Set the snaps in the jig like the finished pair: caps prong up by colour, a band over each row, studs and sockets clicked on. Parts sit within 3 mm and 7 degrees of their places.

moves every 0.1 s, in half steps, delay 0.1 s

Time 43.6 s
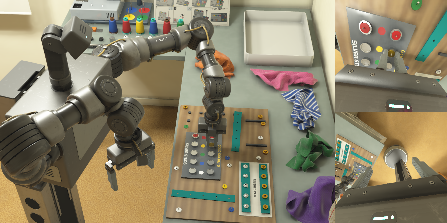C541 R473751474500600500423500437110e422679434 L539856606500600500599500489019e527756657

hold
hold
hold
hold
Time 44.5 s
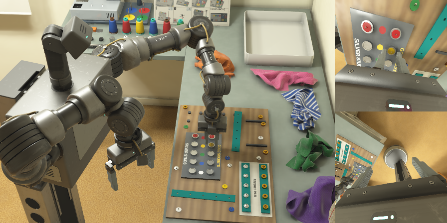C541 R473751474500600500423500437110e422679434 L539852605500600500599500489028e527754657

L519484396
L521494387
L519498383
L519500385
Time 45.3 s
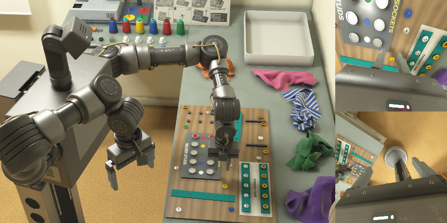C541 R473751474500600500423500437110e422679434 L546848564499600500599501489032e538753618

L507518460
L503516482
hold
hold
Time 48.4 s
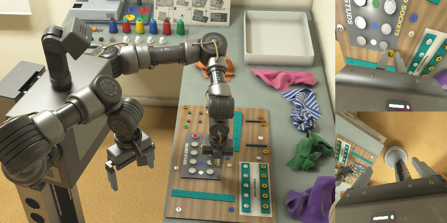C541 R473751474500600500423500437110e422679434 L540847571500600500599500489019e538751625

L449500601
L449502601
L451502599
L458504587e460500587
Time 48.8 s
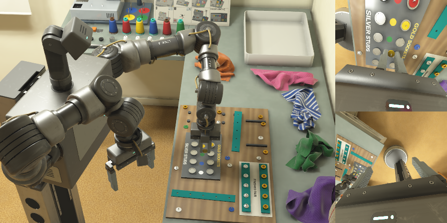C541 R474751474500600500423500437110e422679434 L530847591500600500599500489019e532752646

L466506573e464502569
L475508549e475504547
L483510530e483506528
L494506514
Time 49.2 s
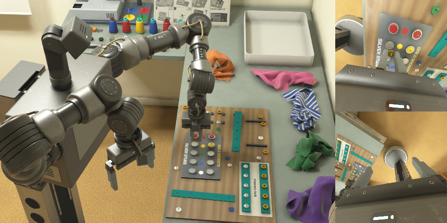C541 R473751474500600500423500437110e422679434 L523848606500600500599500489019e525753660

hold
L500500500
hold
hold
L500514500
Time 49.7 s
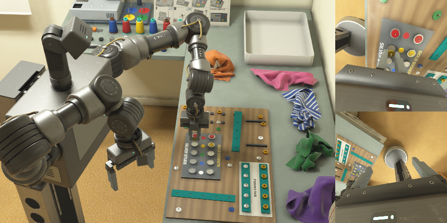C541 R473751474500600500423500437110e422679434 L522849608500600500599500489019e524753662

L500526500
L500532500
L500528500
L500520500
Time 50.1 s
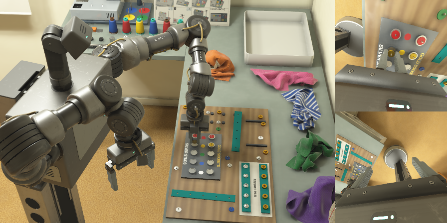C541 R474751474500600500423500437110e422679434 L522854608500600500599500489019e524756661

L500512500
L500504498
hold
hold
hold
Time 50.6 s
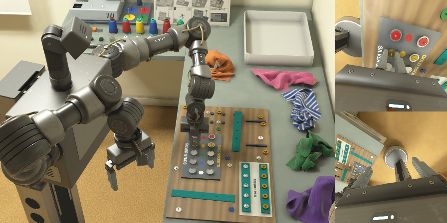C541 R473751474500600500423500437110e422679434 L522856608500600500599500489019e524758661

L500502500500500500509
hold
hold
hold
L500492500
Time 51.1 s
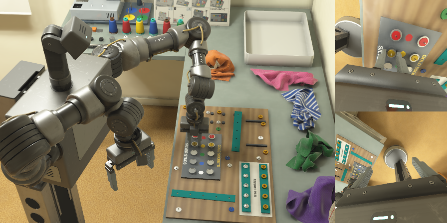C541 R473751474500600500423500437110e422679434 L522856608500600500599500489028e524758661

L500474502
L495460522500500500504
L486458554
L476472585
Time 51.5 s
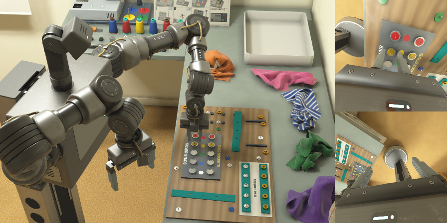C541 R474751473500600500423500437110e422679434 L521851610500600500599500489032e523755663

L469488605
L471502605
L475510593
L482516570
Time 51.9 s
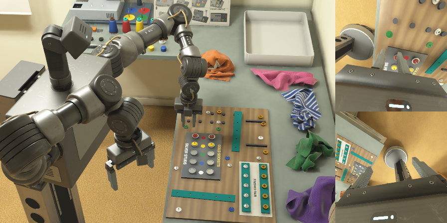C541 R473751474500600500423500437110e422679434 L516849630500600500599500489032e507754681

L489518542
L495516520
hold
hold
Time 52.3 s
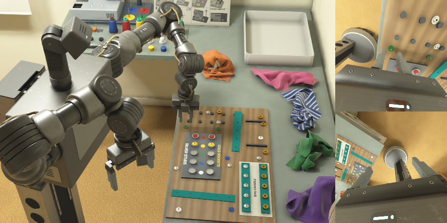C541 R473751474500600500423500437110e422679434 L514852638500600500599500489032e497756689

L500500500
hold
L500502498
L500518498
L500534498
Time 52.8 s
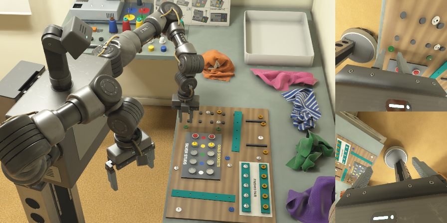C541 R473751474500600500423500437110e422679434 L514852637500600500599500489032e497756689

L498538500
L498530500
L500520500
L500512498e506500498
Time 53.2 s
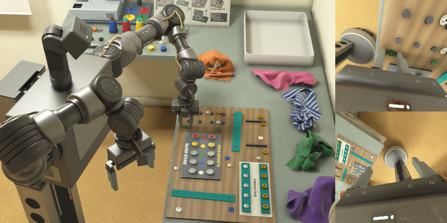C541 R474751474500600500423500437110e422679434 L514859637500600500599500489032e499758688

Le504498498
hold
hold
L500500500500500500484
hold
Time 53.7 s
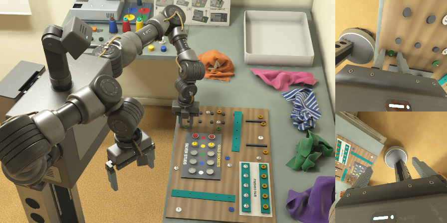C541 R474751474500600500423500437110e422679434 L514860637500600500599500489032e500758687

hold
hold
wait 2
L500484500
L500466498
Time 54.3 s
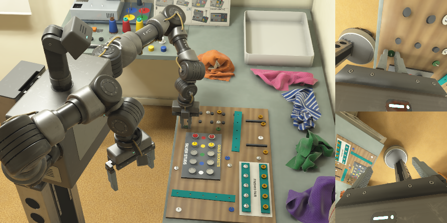C541 R473751474500600500423500437110e422679434 L514860637500600500599500489019e500758687

L502448486
L503442468
Re502500500 L510450438e553476460
L514468416
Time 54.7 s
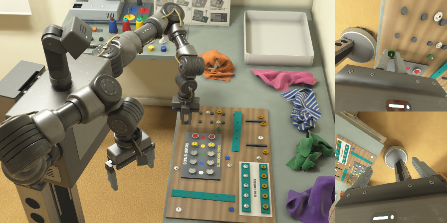C541 R473751474500600500423500437110e422679434 L514851635500600500599500489019e500756687

L517484404
L517494400
L515500400
L515502402
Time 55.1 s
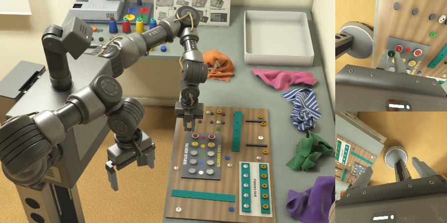C541 R474751474500600500423500437110e422679434 L517847617500600501599500489019e517753671

L512504414e557496408
L510506428
L507508452
L505508470
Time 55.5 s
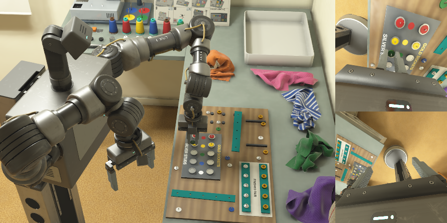C541 R474751474500600500423500437110e422679434 L520848600500600501599500489019e529752653

L502506488
hold
hold
L500500500
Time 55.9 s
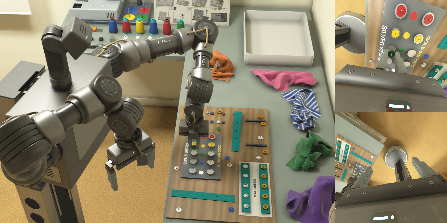C541 R473751474500600500423500437110e422679434 L520849596500600500599500489019e531753649

hold
L500506500
L500520500
L500528500
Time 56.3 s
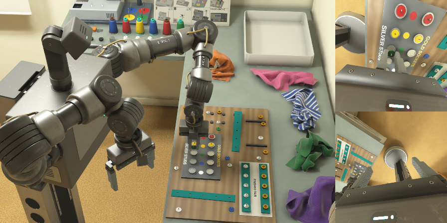C541 R473751474500600500423500437110e422679434 L520849596500600500599500489019e531754649

L500530500
L500524500
L500516500
L500508500
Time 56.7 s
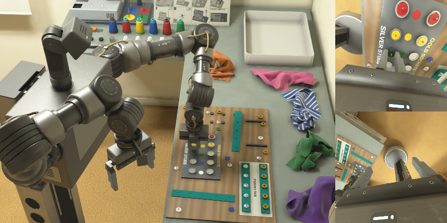C541 R474751474500600500423500437110e422679434 L520855596500600500599500489019e531758648

hold
hold
hold
L500500500500500500510
L500500500500500500509
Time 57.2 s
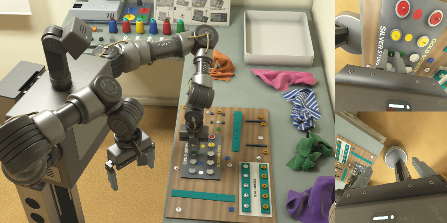C541 R473751474500600500423500437110e422679434 L520856596500600500599500489019e531759648

hold
hold
L500492500
L500476500
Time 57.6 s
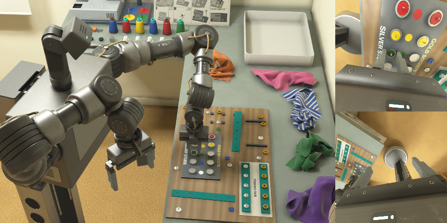C541 R473751474500600500423500437110e422679434 L520856596500600500599500489028e531759648

L510464514500500500504
L525460535
L542470557
L554482576e460478571
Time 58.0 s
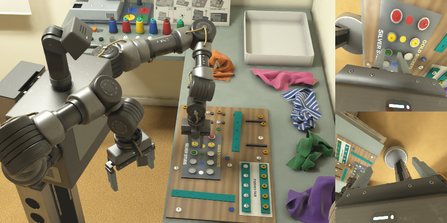C541 R473751473500600500423500437110e422679434 L523849600500600500599500489032e529755652

L560494584
L564498584
L562502584
L562502584
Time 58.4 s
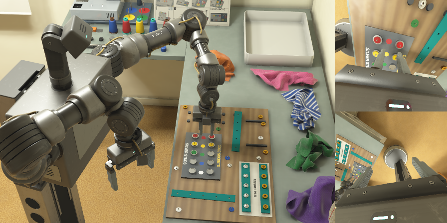C541 R473751474500600500423500437110e422679434 L535848616500600500599500489032e521752666

L558504580
L550510567
L535516547
L521518529
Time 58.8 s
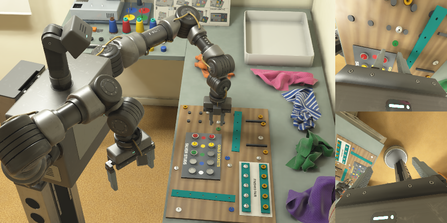C541 R473751474500600500423500437110e422679434 L546849631500600500599500489032e515752674

L510514512
L504508504
hold
hold
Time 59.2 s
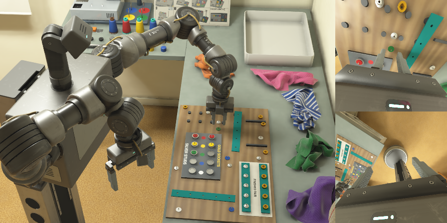C541 R474751474500600500423500437110e422679434 L548852633500600500599500489032e514754674

hold
Re496508506 L498516498
L498534498
L498540500
L500530500
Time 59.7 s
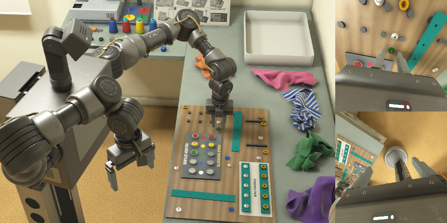C541 R473751474500600500423500437110e422680435 L548856633500600500599500489032e515756674

L500520500
L498512500
L500504500
hold
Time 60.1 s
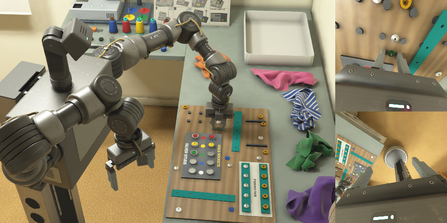C541 R474751474500600500423500437110e422680435 L548860633500600500599500489032e515758673

hold
L500500500500498500483
hold
L500500500500500500500
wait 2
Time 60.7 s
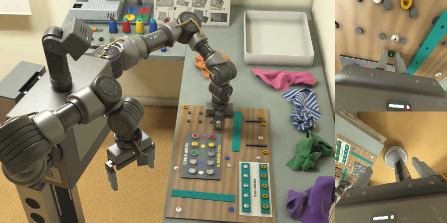C541 R473751474500600500423500437110e422680435 L548860633500600500599500489019e515758673

hold
L500480500
L498460496
L493442476
L485438452
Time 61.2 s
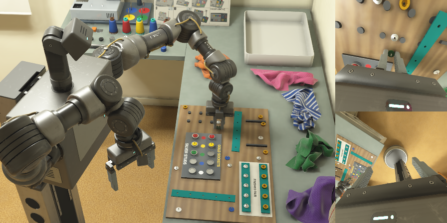C541 R474751474500600500423500437110e422680435 L548856633500600500599500489019e515757674

L478452417e531474463
L473474397
L469492383
L469498383
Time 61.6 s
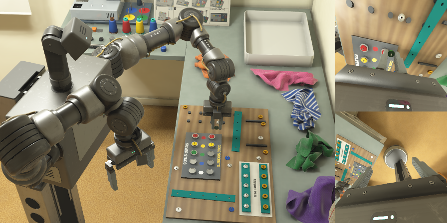C541 R473751474500600500423500437110e422679435 L544847619500600500599500489019e520752668

L473504399
L476506417
L484508444
L489510464
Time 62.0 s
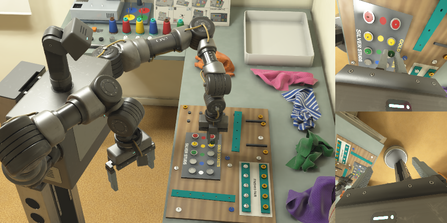C541 R474751474500600500423500437110e422680435 L539848599500600501599500489019e529754652

L494508484e508500484
hold
hold
hold
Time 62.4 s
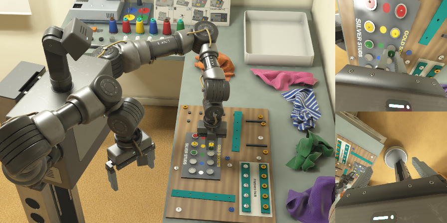C541 R474751474500600500423500437110e422680435 L537849594500600500599500489019e531754648

L500512500
L500526500
L500534502
L500528502
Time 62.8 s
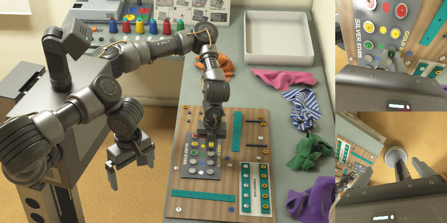C541 R473751474500600500423500437110e422680435 L537851594500600500599500489019e531756648

L500520500
L500510498
L500504500
hold
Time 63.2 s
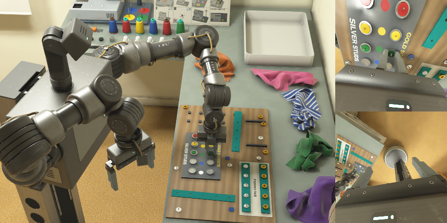C541 R473751474500600500423500437110e422680435 L537856594500600500599500489019e531759647

hold
L500500500
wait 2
L500500500500500500510
L500500500500500500509
hold
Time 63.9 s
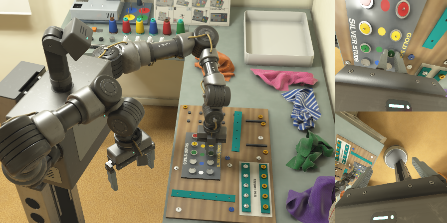C541 R473751474500600500423500437110e422680435 L537856594500600500599500489019e531759647

hold
L500490500
L500472500
L518460495
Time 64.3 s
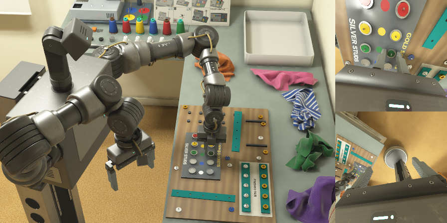C541 R474751474500600500423500437110e422680435 L537855594500600500599500489028e531759647

L546458489
L568474486500500500497
L576494484e515486468
L562512488e513500468
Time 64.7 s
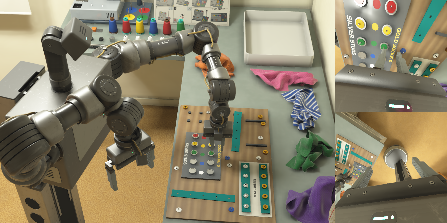C541 R473751474500600500423500437110e422680435 L545848592500600500599500489028e532754646

L538520491e509506476
L514520496e502514490
hold
hold
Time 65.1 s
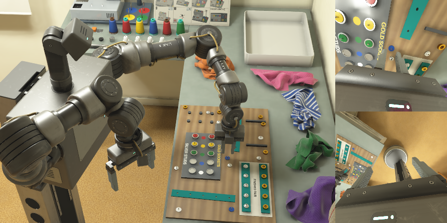C541 R474751474500600500423500437110e422680435 L554851590499600500599501489025e534755641

hold
hold
L500518500
L500536500
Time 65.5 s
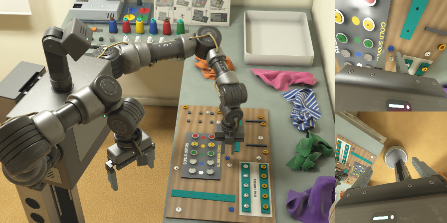C541 R474751474500600500423500437110e421680435 L554852590500600500599500489025e534755641

L500540500
L500532502
L500520500
L498512500
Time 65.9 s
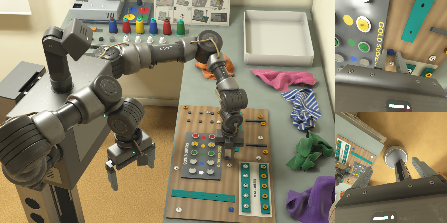C541 R474751474500600500423500437110e421680435 L554859591500600500599500489025e534760640

L500504500
hold
hold
L500500500500500500491
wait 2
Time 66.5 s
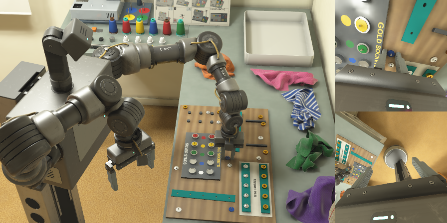C541 R474751474500600500423500437110e421680435 L554860591500600500599500489025e534761640

hold
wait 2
L500482500
L496464500
L480446497
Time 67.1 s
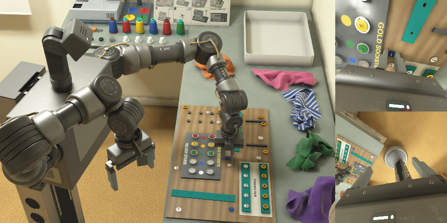C541 R474751474500600500423500437110e421680435 L554859591500600500599500489019e534760640

L458442493
L432452486e498468510
L410470481
L397488479
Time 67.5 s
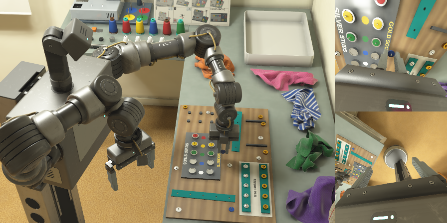C541 R473751474500600500423500437110e422680435 L547849589500600500599500489019e533754643

L397498479
L408504483e509504478
L424506486e509488466
L446508488e509488470
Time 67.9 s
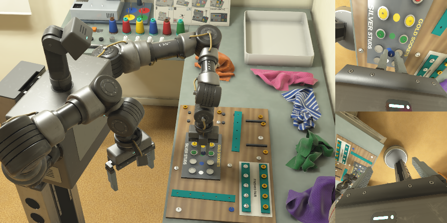C541 R473751474500600500423500437110e422679435 L527847585500600500599500489019e534754640

L466508493
L484506498
hold
L500500500
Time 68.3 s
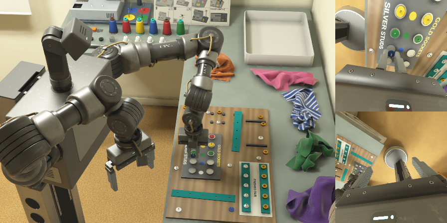C541 R473751474500600500423500437110e422680435 L519849584500600500599500489019e535753636

hold
hold
L500514498
L500526500
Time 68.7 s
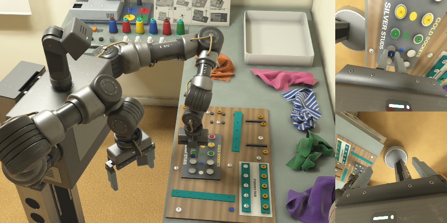C541 R473751474500600500423500437110e422679435 L519849584500600500599500489019e535753636

L500532500
L502528500
L500520500
L500512500
